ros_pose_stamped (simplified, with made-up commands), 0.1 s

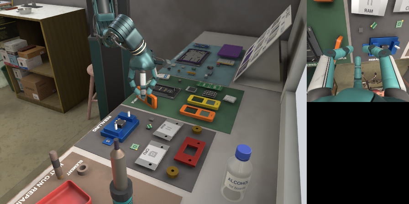R 396 199 99, 11 0 -99, 55 -83 6, 27, tips 0 -22 152, 19 11 152, -19 11 152. Base. Camera 1132 251 518, -85 -2 -53, -2 100 0
pose: {position: {x: 0.3963, y: 0.1993, z: 0.0995}, orientation: {x: 0.956, y: 0.288, z: 0.053, w: 0.014}}
gripper: {position: 0.0272}
thumb: {thumb_x: 0.0000, thumb_y: -0.0224, thumb_z: 0.1524}
index: {index_x: 0.0189, index_y: 0.0109, index_z: 0.1525}
middle: {middle_x: -0.0187, middle_y: 0.0108, middle_z: 0.1525}
base: {forward: 0.0000, left: 0.0000, turn_left: 0.000}

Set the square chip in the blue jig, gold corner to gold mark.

pose: {position: {x: 0.4014, y: 0.1993, z: 0.0974}, orientation: {x: 0.956, y: 0.288, z: 0.050, w: 0.013}}
gripper: {position: 0.0278}
thumb: {thumb_x: 0.0000, thumb_y: -0.0226, thumb_z: 0.1525}
index: {index_x: 0.0194, index_y: 0.0109, index_z: 0.1523}
middle: {middle_x: -0.0192, middle_y: 0.0107, middle_z: 0.1523}
base: {forward: 0.0369, left: 0.0000, turn_left: 0.000}
